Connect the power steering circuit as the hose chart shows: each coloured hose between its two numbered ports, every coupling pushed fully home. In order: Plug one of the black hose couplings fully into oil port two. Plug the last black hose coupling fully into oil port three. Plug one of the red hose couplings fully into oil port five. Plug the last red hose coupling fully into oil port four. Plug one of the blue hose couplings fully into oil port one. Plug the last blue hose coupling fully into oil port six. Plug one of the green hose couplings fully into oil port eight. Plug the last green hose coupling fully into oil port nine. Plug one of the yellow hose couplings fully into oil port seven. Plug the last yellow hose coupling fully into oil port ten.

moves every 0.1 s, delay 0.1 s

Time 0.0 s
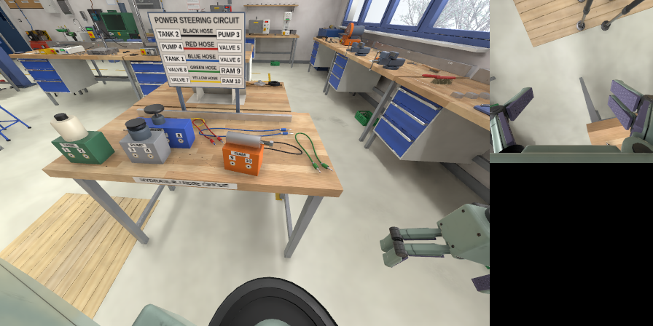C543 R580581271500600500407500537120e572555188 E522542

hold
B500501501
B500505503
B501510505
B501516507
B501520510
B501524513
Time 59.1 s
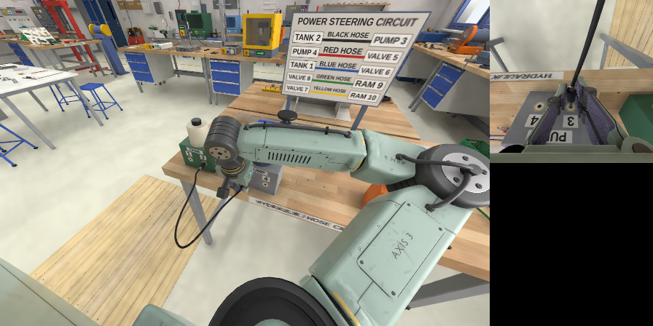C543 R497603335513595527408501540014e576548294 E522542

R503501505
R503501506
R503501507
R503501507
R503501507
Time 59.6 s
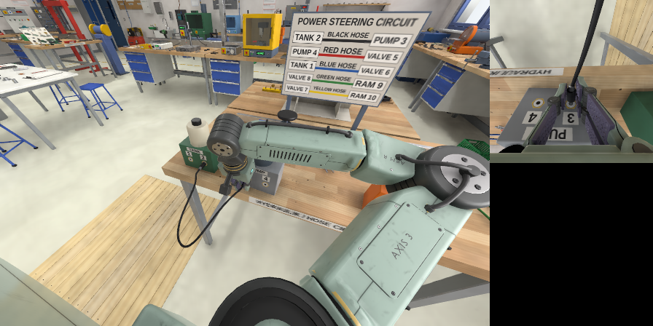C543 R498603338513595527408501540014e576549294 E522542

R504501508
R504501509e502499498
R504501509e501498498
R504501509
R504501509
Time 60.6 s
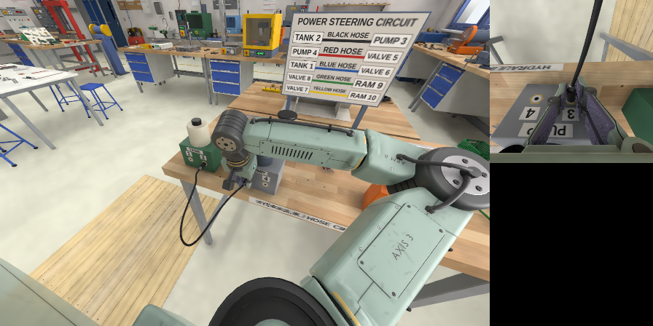C543 R499602340512596526408501540014e577549293 E522542

R501501501
hold
hold
R501501500
R500501499501501500518
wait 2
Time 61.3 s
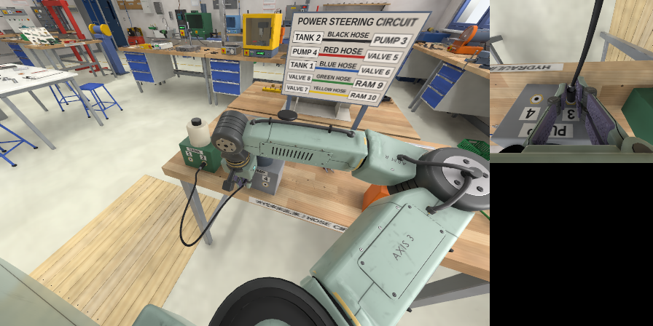C543 R499603340512596527408500540016e577549293 E522542

hold
hold
hold
R500498499
R498491496
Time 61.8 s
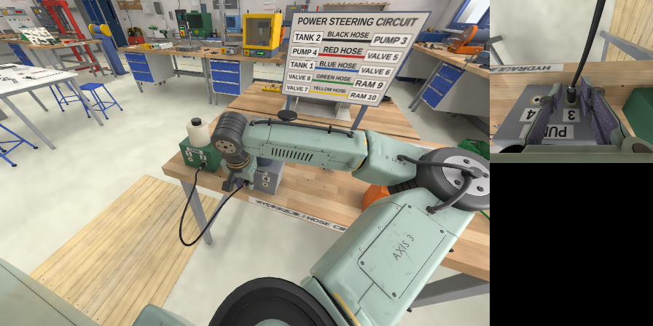C543 R499603340512595527409500540033e577549293 E522542

R496484492
R494480487499500500500
R493480483497500501500
R491488479495500502500
R489495474492500503500e498497501
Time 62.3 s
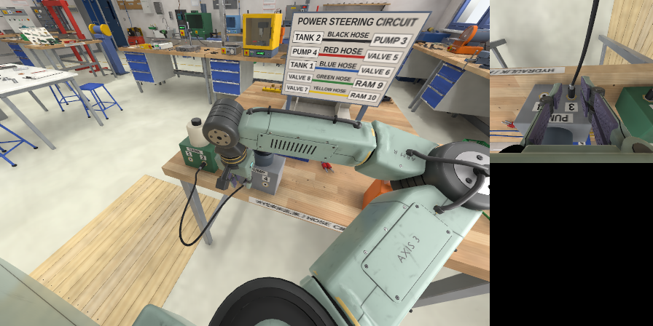C543 R496594333511596525409500540033e576546292 E522542

R487499469490500504500e500499501
R486501467489500505500
R489503473491500504500
R493504482494500503500
R496503490496500502500
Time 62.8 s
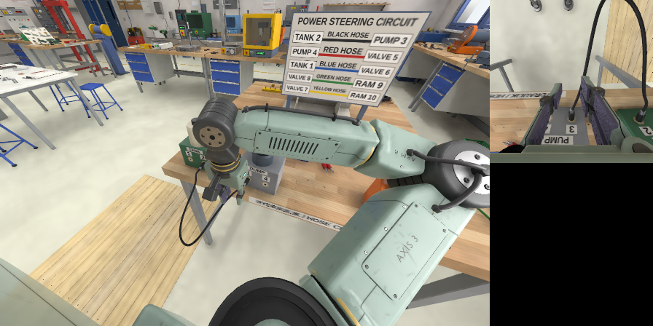C543 R490594318504599510408500540033e575546293 E522542

hold
hold
hold
B500499501
B502495503
B504489505
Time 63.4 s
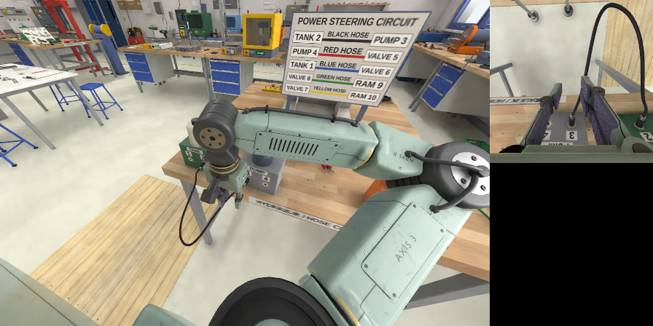C543 R489595317503600507408500540033e575547294 E522542

B507484508
B509479511
B511474514
B512469516
B514466518
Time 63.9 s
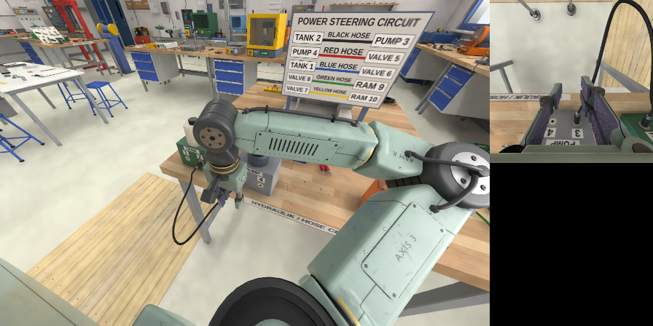C543 R489595317503600507408500540033e575546294 E522542

B516463520
B516461521
B517460522
B518458523
B517458522
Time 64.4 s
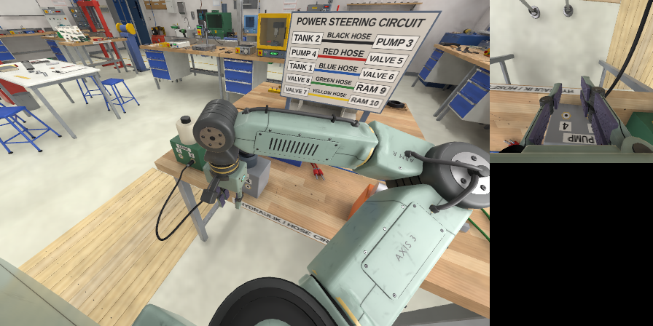C543 R489595317503600507408500540033e575547294 E522542

B517458522
B517460521
B516462520
B515464519
B513468517
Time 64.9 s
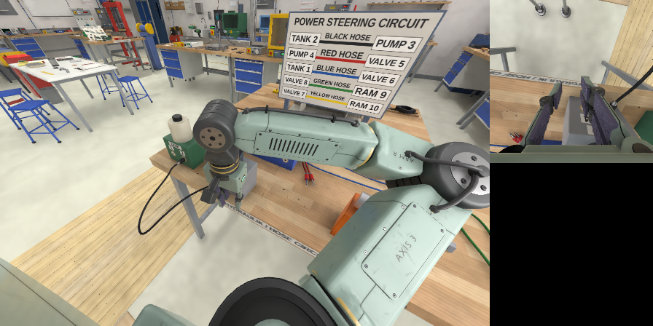C543 R489595317503600507408500540033e575546294 E522542

B512471515
B510476513
B508481510
B505487508
B503492505
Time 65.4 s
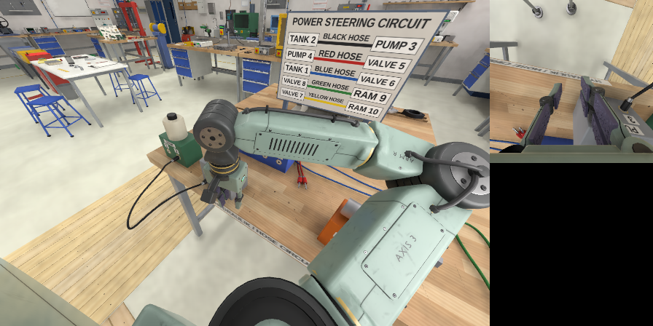C543 R489595317503600507408500540033e575547294 E522542

hold
hold
hold
E490500
E465502
